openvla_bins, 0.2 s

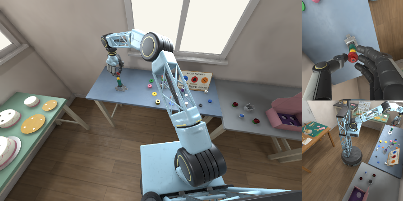R -297 -245 1012, -2 62 79, -58 63 -51, 28, tips 0 -25 175, 30 18 177, 0 26 179, -30 18 177. Base. Camera 1687, 0 -59 -81

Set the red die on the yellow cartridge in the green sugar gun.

119 127 134 128 128 128 22 128 128 128 128 128 128 128 128 128 128 128 128 128 128 128
